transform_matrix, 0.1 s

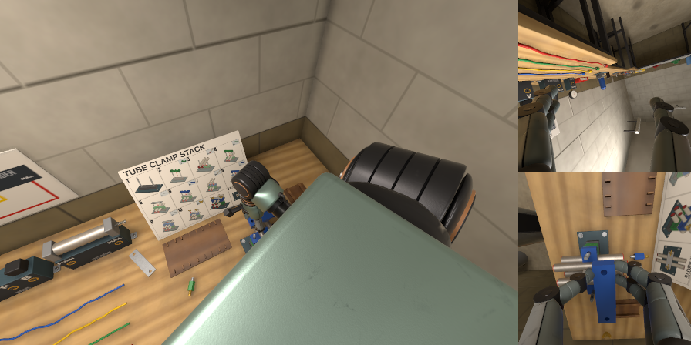R 311 -252 162, 0 0 -100, 94 -34 0, 26, tips 0 -23 145, 12 20 146, -12 21 147. L 302 502 133, 63 72 -29, -65 69 30, 126, tips 0 75 145, 12 -74 147, -12 -74 147. Base. Head -47 54. Camera 101 -53 824, 40 -43 -81, -73 -68 0
right matrix: 0.343 0.939 -0.003 0.311 0.939 -0.343 0.001 -0.252 0.000 -0.003 -1.000 0.162; gripper: 0.026; thumb: 0.000 -0.023 0.145; index: 0.012 0.020 0.146; middle: -0.012 0.021 0.147
left matrix: -0.418 -0.654 0.630 0.302 -0.003 0.695 0.719 0.502 -0.908 0.299 -0.293 0.133; gripper: 0.126; thumb: 0.000 0.075 0.145; index: 0.012 -0.074 0.147; middle: -0.012 -0.074 0.147
base: 0.000 0.000 0.000
head: -0.824 0.943

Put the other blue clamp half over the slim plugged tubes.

right matrix: 0.342 0.940 -0.002 0.311 0.940 -0.342 0.001 -0.252 0.000 -0.002 -1.000 0.161; gripper: 0.012; thumb: 0.000 0.000 0.135; index: 0.012 0.002 0.140; middle: -0.012 0.002 0.140
left matrix: -0.418 -0.654 0.630 0.302 -0.002 0.695 0.719 0.502 -0.908 0.300 -0.292 0.133
